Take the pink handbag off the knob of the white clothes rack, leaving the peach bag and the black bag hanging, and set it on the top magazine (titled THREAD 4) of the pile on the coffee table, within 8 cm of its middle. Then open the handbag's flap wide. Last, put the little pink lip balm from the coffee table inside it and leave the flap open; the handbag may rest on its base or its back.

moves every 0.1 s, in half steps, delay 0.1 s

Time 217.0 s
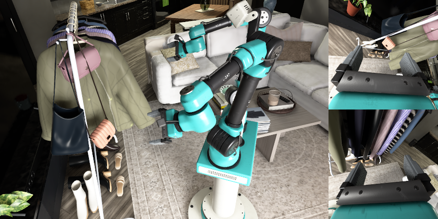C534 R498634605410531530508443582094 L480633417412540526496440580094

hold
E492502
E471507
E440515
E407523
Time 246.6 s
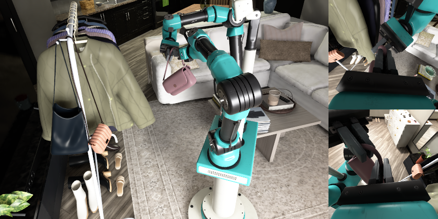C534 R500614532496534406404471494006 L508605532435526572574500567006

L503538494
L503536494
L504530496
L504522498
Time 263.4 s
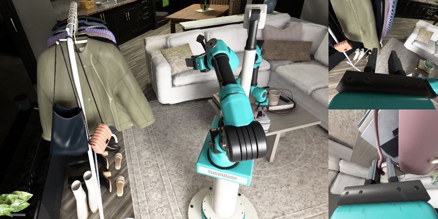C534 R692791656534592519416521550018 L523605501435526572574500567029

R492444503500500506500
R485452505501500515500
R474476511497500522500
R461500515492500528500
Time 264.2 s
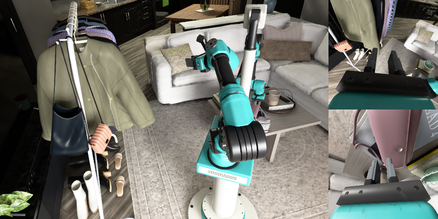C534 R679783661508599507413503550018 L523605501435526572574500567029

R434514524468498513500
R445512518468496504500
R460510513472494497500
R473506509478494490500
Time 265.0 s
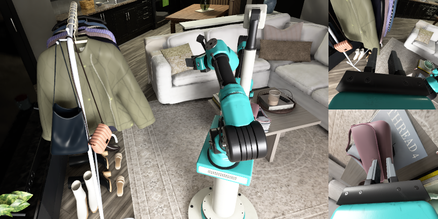C534 R662786667508596473411520542018 L523605501435526572574500567029

hold
hold
R500516500500498500482
R500532500
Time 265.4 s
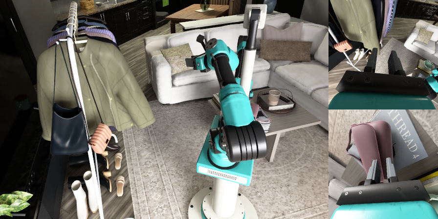C534 R662786667509596472411521541018 L523605501435526572574500567029

R500536500500498500500
R500530500
R500530500
R500526500
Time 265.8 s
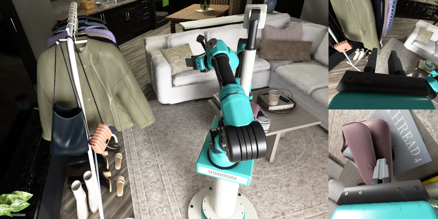C534 R662794667510596472411521540000 L523605501435526572574500567029

R500524500
hold
hold
R516518491495500497540
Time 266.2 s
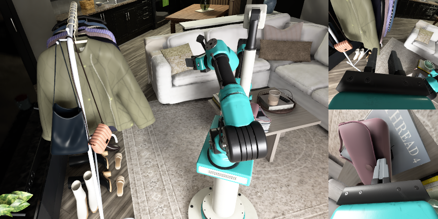C534 R661794667510596473411521540000 L523605501435526572574500567029

R527516487493498492540
R529514486494498494540
R523514486497500497540
R519506487499500503540
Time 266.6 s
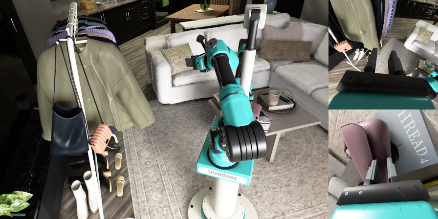C534 R666794666514595471411525539026 L523605501435526572574500567029

R516498491501500504540
R516492492502502506540
R516490492502502506534
R516490492504502505500
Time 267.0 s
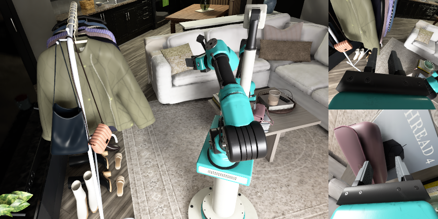C534 R670794664511595472411522540061 L523605501435526572574500567029

R514490491504502507500
R508488493504502511500
R503486495507504515500
R499486496508504518500
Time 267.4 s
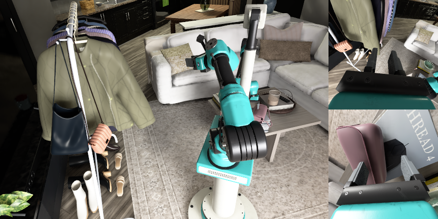C534 R672792662505596474410516541082 L523605501435526572574500567029

R500490500508504516500
R499496503506502511500
hold
hold
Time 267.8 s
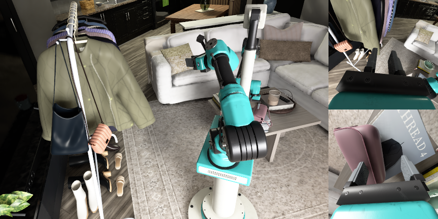C534 R672790662494598480410503544082 L523605501435526572574500567029

hold
R522494491500502500460
R548486480500502500460
R570482470500502500460
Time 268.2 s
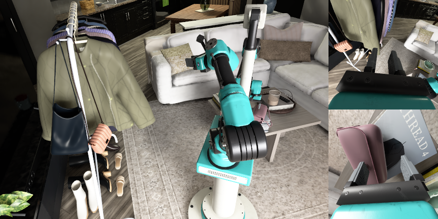C534 R675789660494598480411503545076 L523605501435526572574500567029

R582482467500502500460
R587490458498502501460
R587502457500502500460
R570522462500502500460
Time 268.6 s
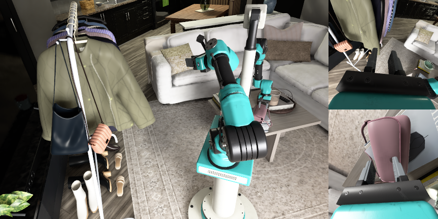C534 R692786653493598480411503546040 L523605501435526572574500567029

R551538475499500498464
R523552488
R500554500
R478540511
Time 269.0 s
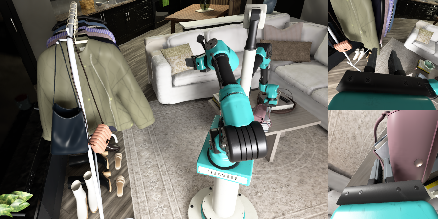C534 R701795648493598480411503546004 L523605501435526572574500567029

R466518518
R461506521
R459502522
R457502523
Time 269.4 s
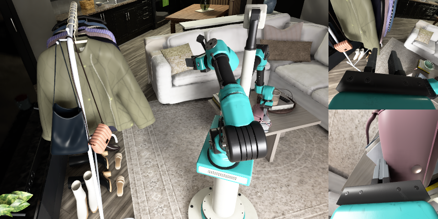C534 R694799652494598480411504546000 L523605501435526572574500567029

R459500522
R462500519
R468496517
R482478510501500502500
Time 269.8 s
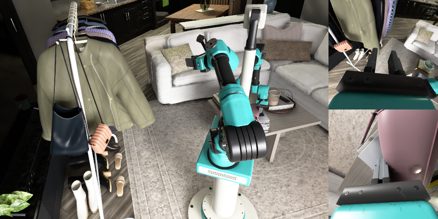C534 R687799656494598480412504546000 L523605501435526572574500567029

R498454501
R492438503500500500500
R473440513499500498500
R444464529496498495500
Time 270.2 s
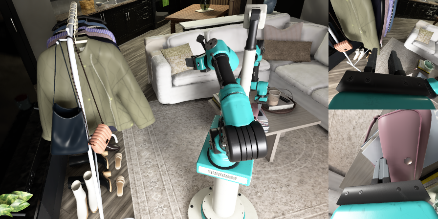C534 R683789657494598480411504546000 L523605501435526572574500567029

R425492540495498491500
R423504542495498491500
R432506537496498493500
R448506528
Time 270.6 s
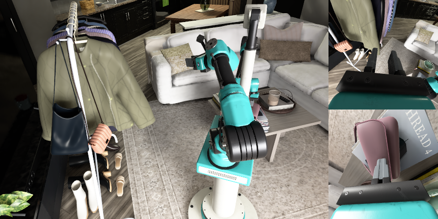C534 R669786665500597476411511544000 L523605501435526572574500567029

R464504518499500496500
R482502508
hold
R500500500
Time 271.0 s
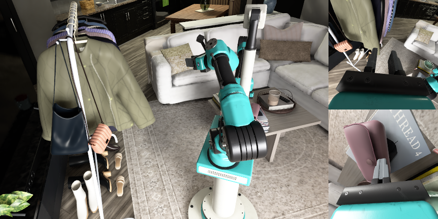C534 R662787669503597475411514544000 L523605501435526572574500567029

hold
R502500499
R507508496496496495500
R510518491495494491500
R508524491495494491500
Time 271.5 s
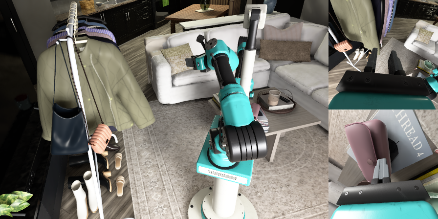C534 R663788668506596474411517542000 L523605501435526572574500567029

R506522494
R505522496
R506522498
R502522499
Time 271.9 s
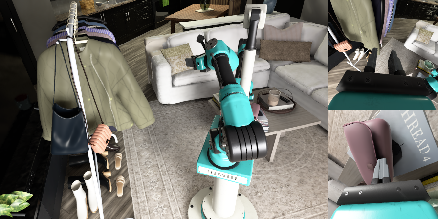C534 R664793667509596472411520540000 L523605501435526572574500567029

R502526499
R502526499499500498500
hold
R503526497498500501500
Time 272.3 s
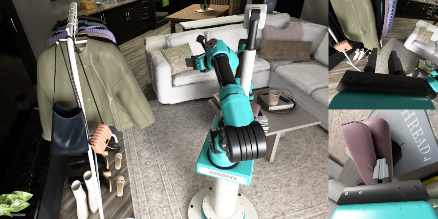C534 R664794667510596473411521540000 L523605501435526572574500567029

hold
hold
R504522494491498490514
R508520493484494478500
